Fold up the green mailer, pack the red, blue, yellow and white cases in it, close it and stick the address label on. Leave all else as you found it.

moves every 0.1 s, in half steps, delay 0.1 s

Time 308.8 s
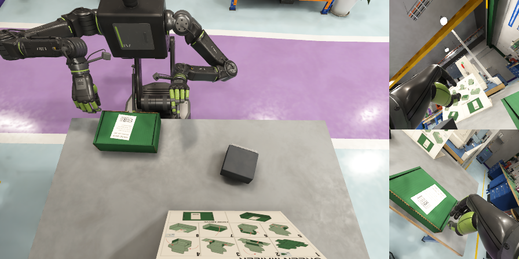C562 R408680367500600500508500400008t515536624i521559625m504558625r488559622l472561609e330643412 L484671358502535406500594535009t515470625i516436625m507456574r490460566l479460559e544710446

R588526487499518499500t500498500i500501500m500501500 L499498501
R579538490500512500500t500498501i500501501
R567550494500506500500t499496502i500501501m500501501
R540552498
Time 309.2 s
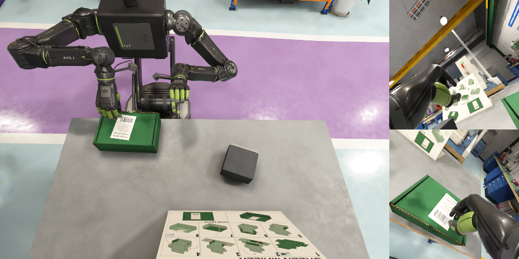C562 R427687364500600500497500400008t515536624i521559626m504559625r488559622l472561609e349643400 L484672358502535406500594535009t515470625i516436625m507456574r490460566l479460559e544710446

R516546502
R500526503
hold
R497504503e499494501
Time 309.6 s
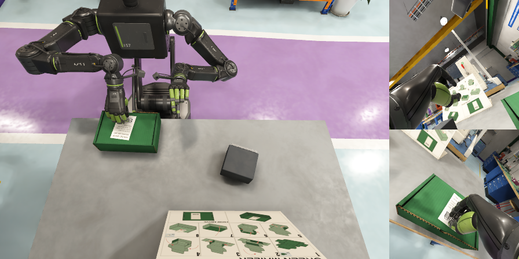C562 R430693363500600499496499400007t515536624i521558625m504559625r488559622l472561609e354647398 L484671359502535406500594535009t515470625i516436625m507456574r490460566l479460559e544710446

R497492503t501499500
R497474503
R497458503
R499468504
